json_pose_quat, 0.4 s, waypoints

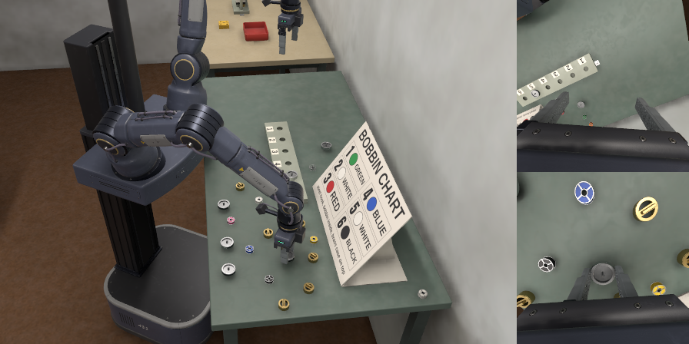R 578 -178 26, 0 0 -100, -1 100 0, 39. L 309 479 344, 0 0 -100, 0 100 0, 110. Base. Camera 889 -1094 1155, -31 70 -65, 91 41 0
{"right": {"position": [0.578, -0.178, 0.026], "rotation": [0.002, -0.006, 1.000, -0.001], "gripper": 0.039}, "left": {"position": [0.309, 0.479, 0.344], "rotation": [0.001, 0.000, -1.000, 0.000], "gripper": 0.110}, "base": [0.000, 0.000, 0.000]}

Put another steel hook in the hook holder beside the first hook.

{"right": {"position": [0.573, -0.162, 0.075], "rotation": [0.002, -0.036, 0.999, -0.001], "gripper": 0.000}, "left": {"position": [0.310, 0.479, 0.344]}}
